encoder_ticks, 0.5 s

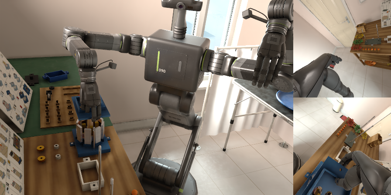R joints 106 43 -96 93 98 -70 5, 512 -166 201, -19 -18 -97, 68 68 -26, 40, tips 15 19 124, 24 74 125, 7 74 125, -10 42 56, -22 41 51. L joints 111 62 -48 91 80 -115 24, 421 397 477, 0 0 -100, -100 0 0, 96, tips 15 12 123, 21 -106 124, 4 -106 125, -13 -107 122, -28 -104 102. Torso joints 273. Base. Camera 1345 381 816, -82 -32 -47, -40 91 8
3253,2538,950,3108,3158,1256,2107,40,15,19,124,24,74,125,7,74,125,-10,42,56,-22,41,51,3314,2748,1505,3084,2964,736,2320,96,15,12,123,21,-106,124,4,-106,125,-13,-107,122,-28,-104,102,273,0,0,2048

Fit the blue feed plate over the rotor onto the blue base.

3231,2533,943,3109,3135,1273,2112,25,17,51,114,22,57,121,5,58,120,-10,42,57,-22,41,51,3313,2749,1505,3084,2964,736,2320,96,15,12,123,21,-106,124,4,-106,125,-13,-107,122,-28,-104,102,273,0,0,2048
